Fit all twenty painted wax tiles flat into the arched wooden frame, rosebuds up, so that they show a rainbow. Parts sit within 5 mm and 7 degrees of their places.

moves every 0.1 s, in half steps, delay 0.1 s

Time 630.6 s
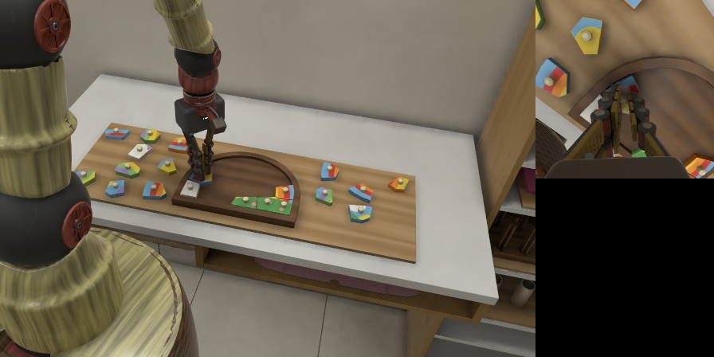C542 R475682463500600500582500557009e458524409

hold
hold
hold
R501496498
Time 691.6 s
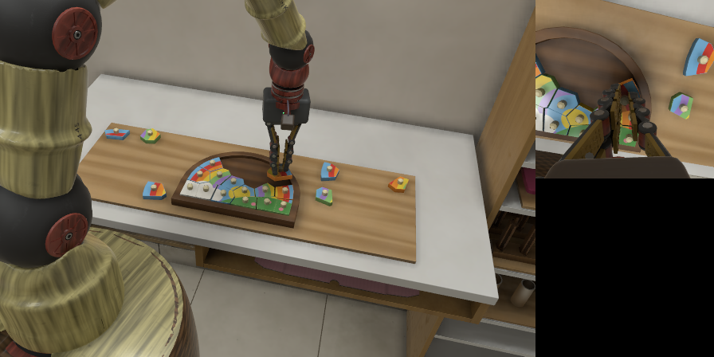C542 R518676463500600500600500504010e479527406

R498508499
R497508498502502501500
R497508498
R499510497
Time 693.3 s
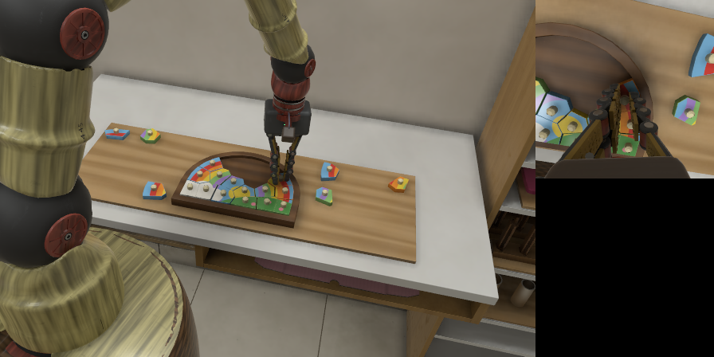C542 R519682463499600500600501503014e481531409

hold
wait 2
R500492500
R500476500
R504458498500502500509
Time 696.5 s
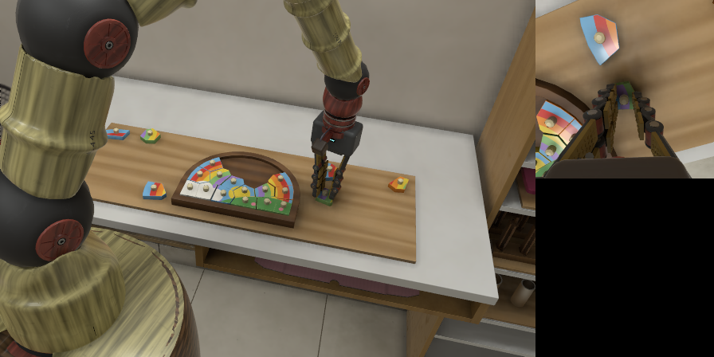C542 R545685455500600500588500452017e495537406

hold
hold
hold
hold
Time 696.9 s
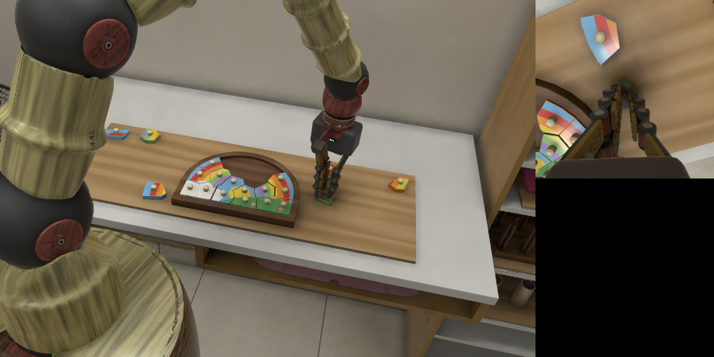C542 R545685455500600500588500452009e495537406

R498468499
R496440500500498500500
R477430502500484500500
R453444504500468500500
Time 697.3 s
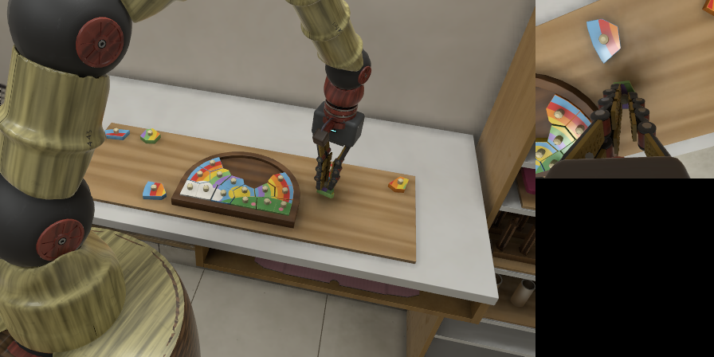C542 R544677455500600500588500453009e493533404

R435462509500452500500
R427476511499442502500
R425488510499438502500
R425494510499436502500
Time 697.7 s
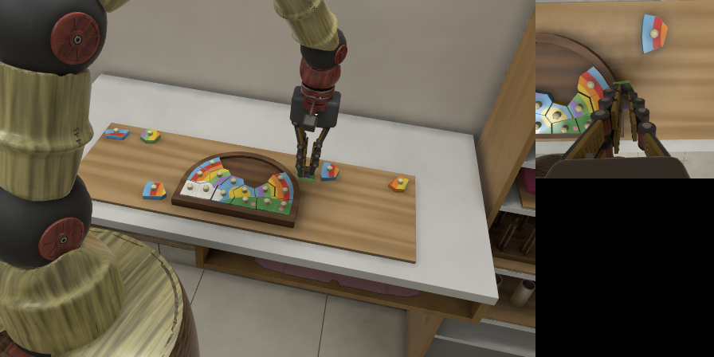C542 R531671457500600500599500488009e484526402

R424498509499436502500
R425500510502438501500
R426508509502440501500
R429512508502442501500
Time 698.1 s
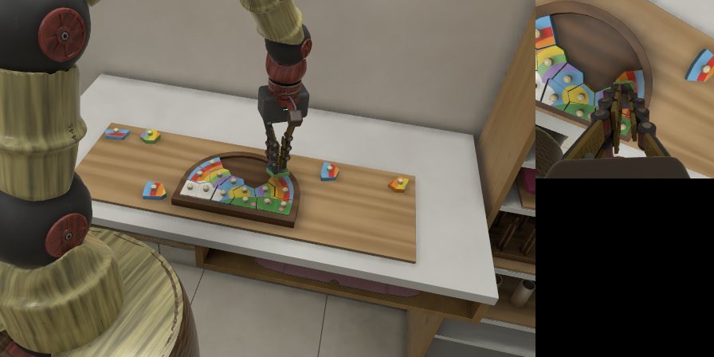C542 R515671460501600500594499534009e476523402

R446518507499454502500
R465518504499468502500
R483512501501484503500
R497502498502494501500
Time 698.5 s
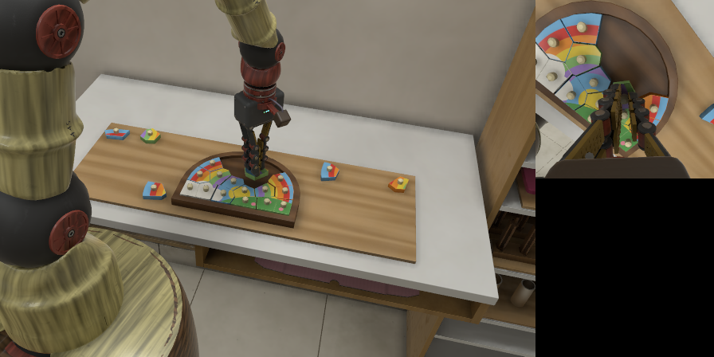C542 R504675462500600499580500561008e472524405

hold
hold
hold
hold
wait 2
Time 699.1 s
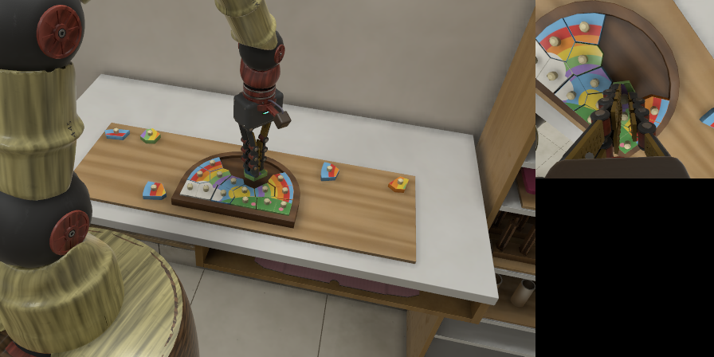C542 R505675462500600500579500561008e472524405

hold
R502500497
R500504496
R499508497
R499510497500498500500
R499510497
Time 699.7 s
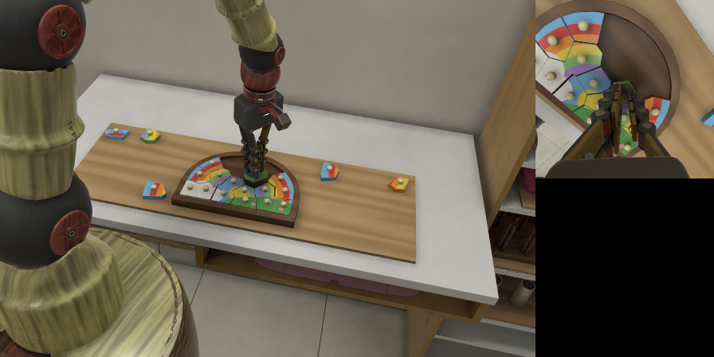C542 R505677461500600500579500561008e472525406

R499508497
R499508497
R501508498
R501508498
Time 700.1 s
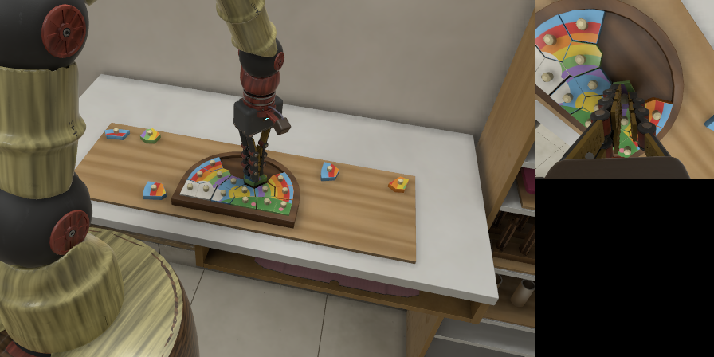C542 R505679461500600500578500562008e473526407

R501508498
R499506494
R501502491
R502500489500500500510
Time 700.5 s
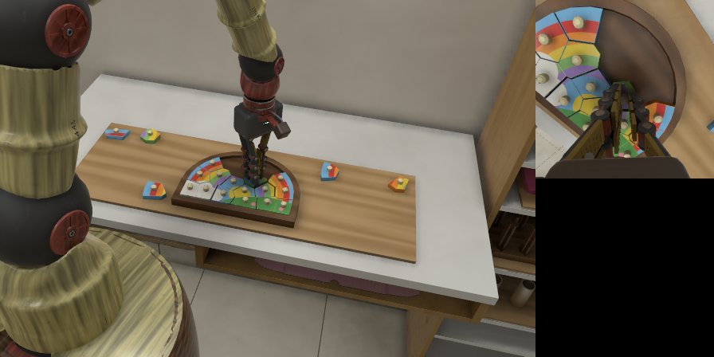C542 R505682461500600500578500562008e473528408

R501498491
hold
hold
hold
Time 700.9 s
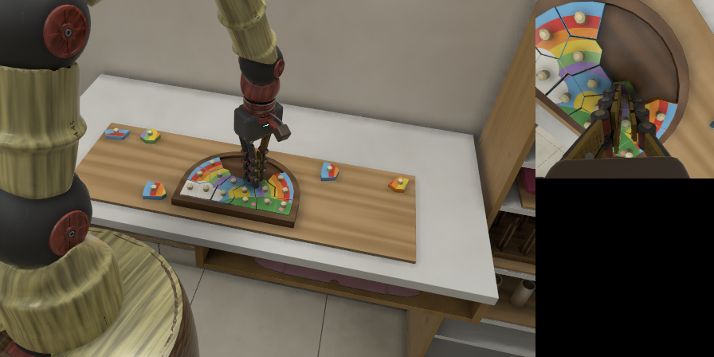C542 R505682460500600500578500562010e474528407

hold
hold
hold
R501476498
R495456497500502500508
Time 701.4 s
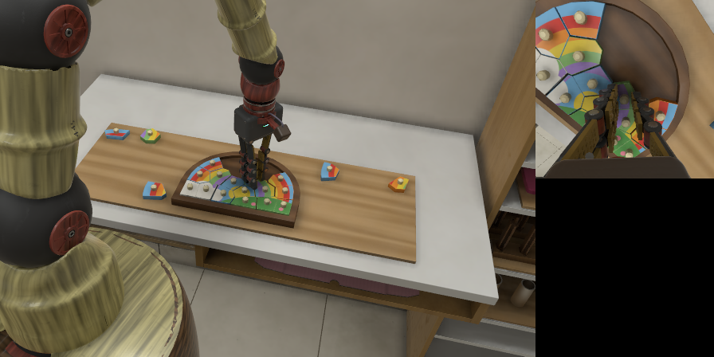C542 R505682460500600500578500562019e474528407

R465452495501508498500
R429464489500514500500
R403478485500518500500
R394488486500520500500
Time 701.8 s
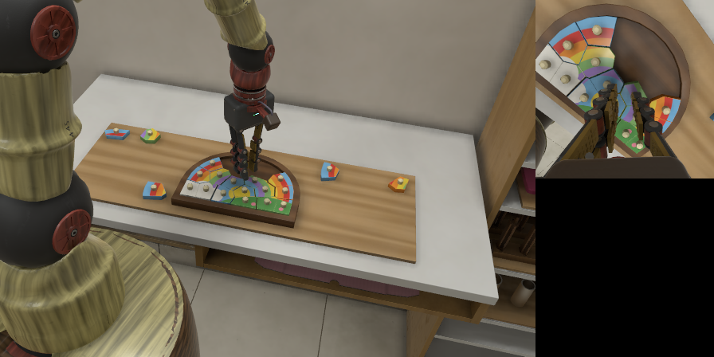C542 R498674459500600500582500558022e467522403

R390496484499520502500
R390498484501518503500
R392502485501518503500
R395504484501520503500
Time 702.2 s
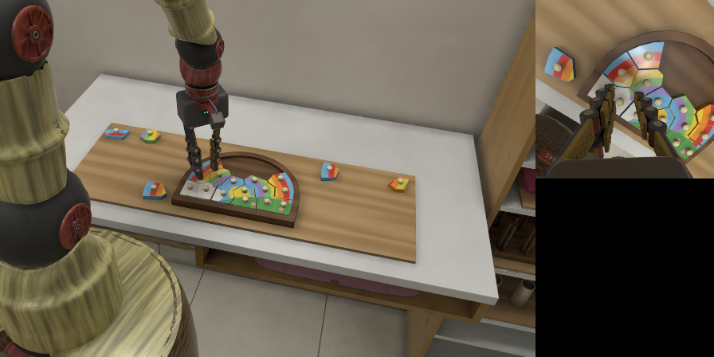C542 R475673456501600500589499545027e456518400

R403510485499520502500
R417518486499520502500
R440522491501518503500
R464522494501518503500
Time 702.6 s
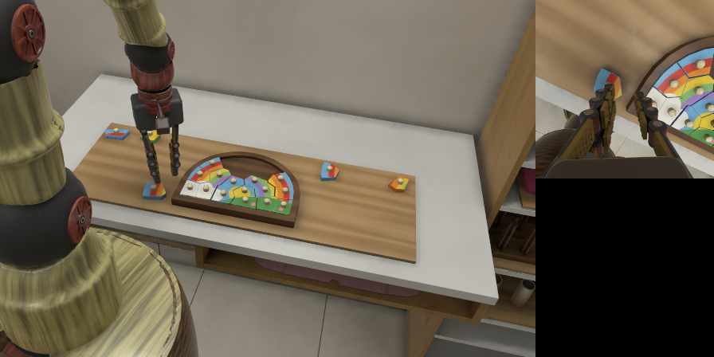C542 R454676454501600500595499532027e446517400

R484514495501512503500
hold
hold
hold
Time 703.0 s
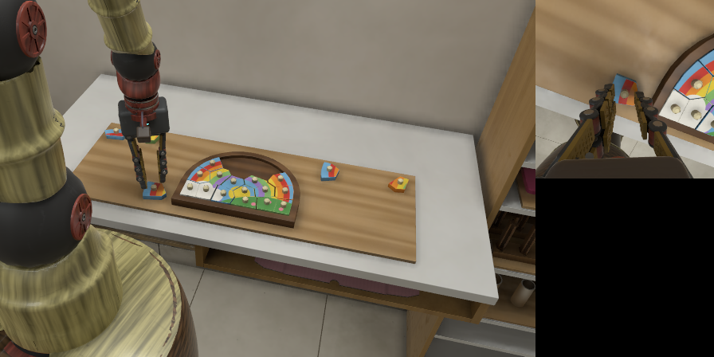C542 R449679453501600500597499524027e444519402

hold
hold
R501516498
R502532497500500500473
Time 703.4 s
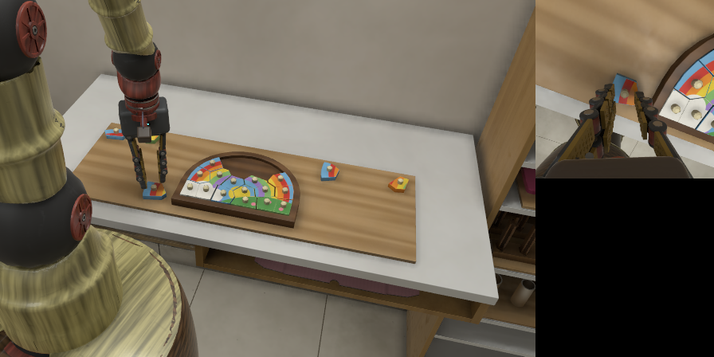C542 R449679453500600500597500524027e444519402

R500530496
R501514498
hold
hold
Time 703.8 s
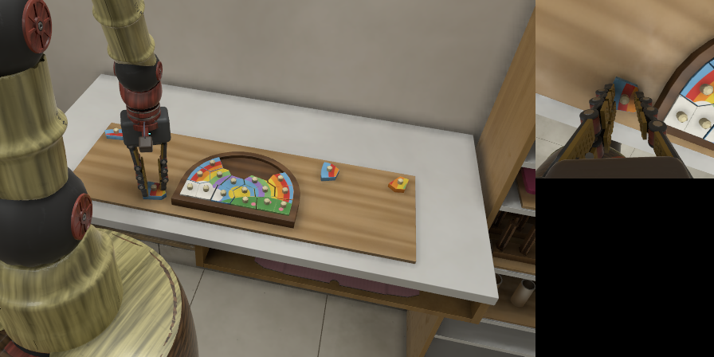C542 R449685453500600500597500524025e445522406

hold
hold
hold
hold
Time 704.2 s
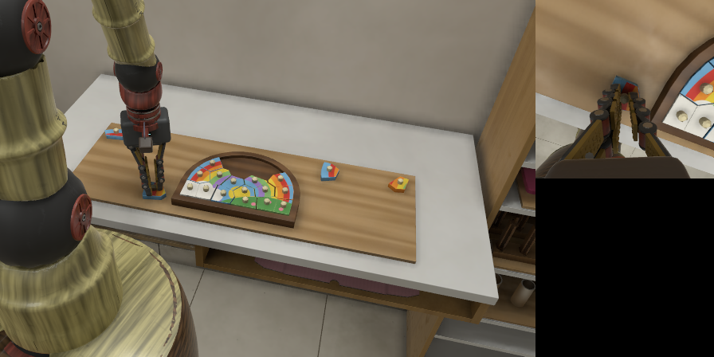C542 R449685453500600500597500524010e445522406

R501468498
R504440500500502500500
R526430511500516500500
R549442523499534502500
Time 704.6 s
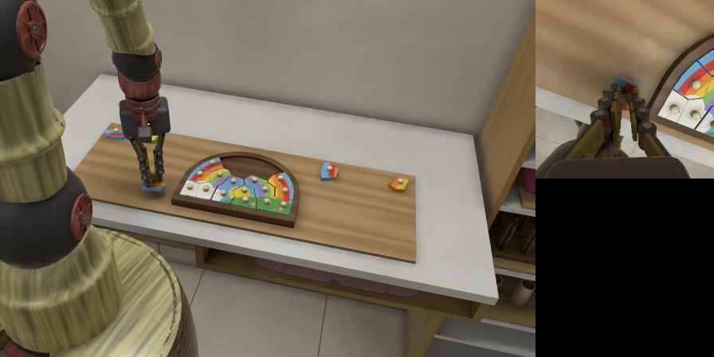C542 R450677454500600500597500522009e445519401

R568460538499552502500
R577478543498564499500
R580492542499568497500
R578496541501568498500
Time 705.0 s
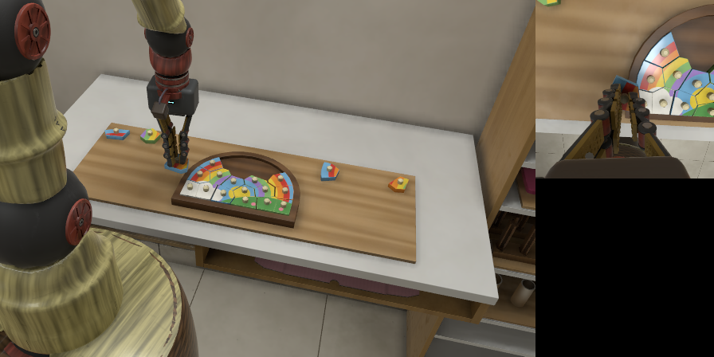C542 R464671462499600499599501483009e450517400

R579498539501568498500
R579502539501568498500
R576508540501566498500
R571514537499560497500
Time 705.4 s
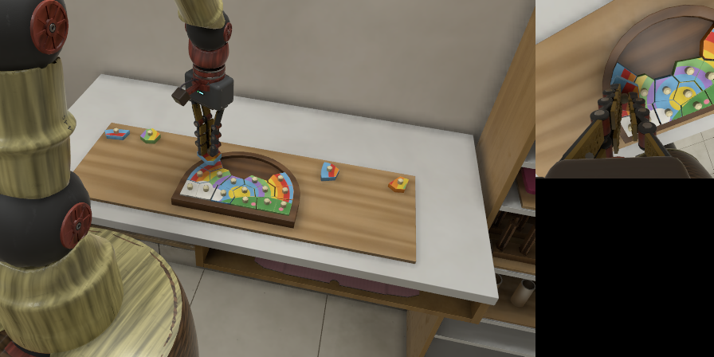C542 R481671471499600500578501438009e459521406

R553518528499546497500
R533518516501532498500
R514510504504516498500
R504500498
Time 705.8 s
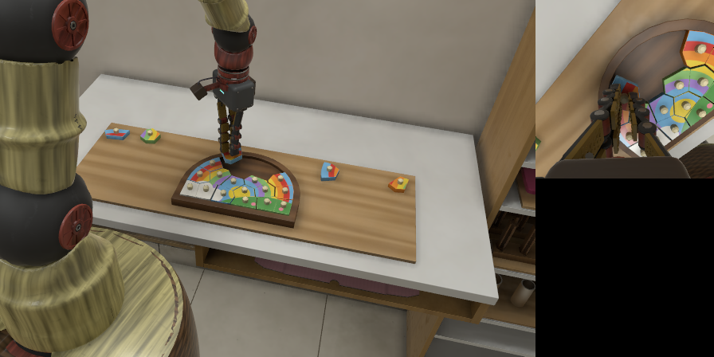C542 R491675476499600499555500417009e465526413

R499496497501500498500
hold
hold
hold
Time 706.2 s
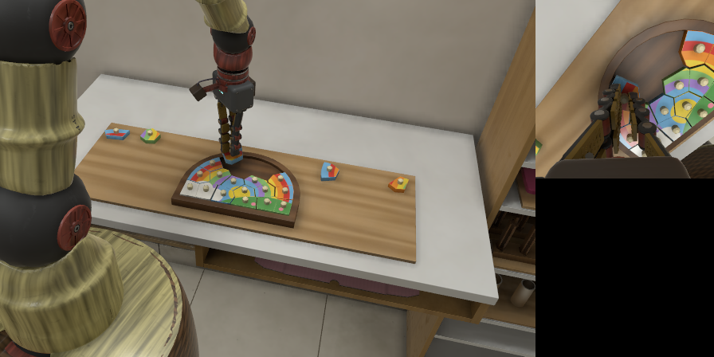C542 R491675476500600500555500416009e465527413

R502502497
R500506496500498500500
R499510497500496500500
R498508499500496500500
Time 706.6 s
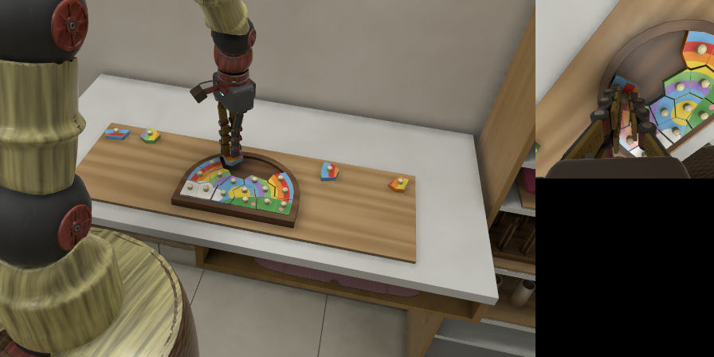C542 R491677476500600500556500417009e465527413

R499508497
R501508498
R501508498
R501508498
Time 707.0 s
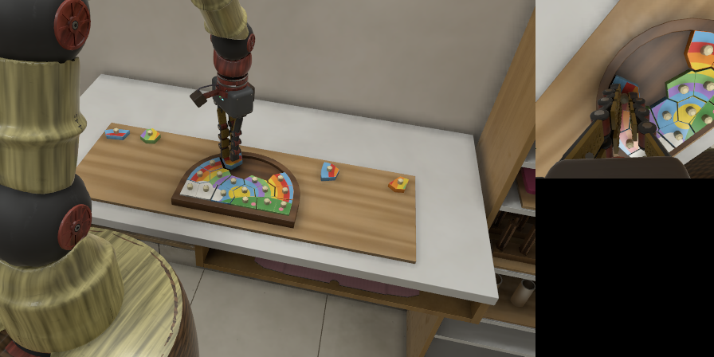C542 R491679476500600500557500418009e466529415

R501508498
R499506497
R496504500
R493502500500500500510
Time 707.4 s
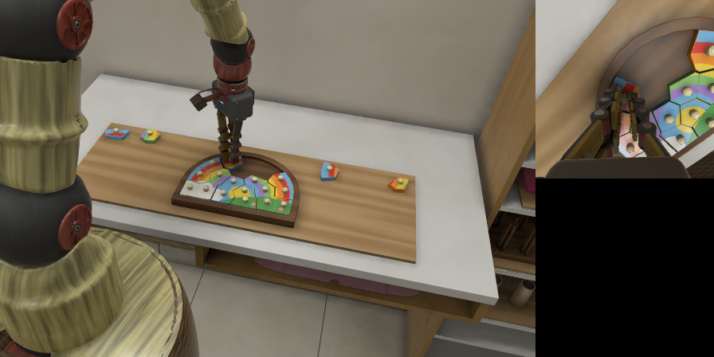C542 R491682477500600500557500418009e466530416

R493500500500500500509
R502498497
R501496498
R501496498
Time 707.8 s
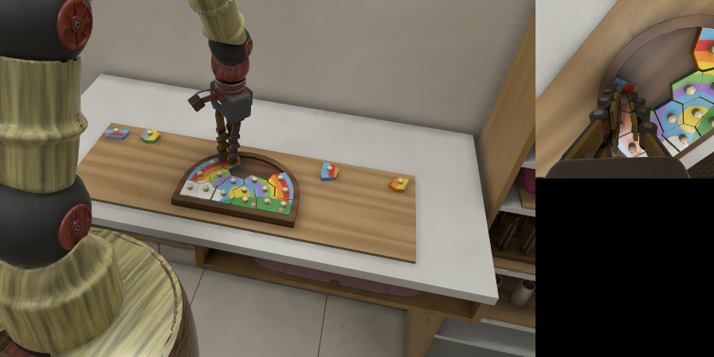C542 R490682477500600500557500418013e466530416

hold
hold
hold
R499476497
R493456500502498501509
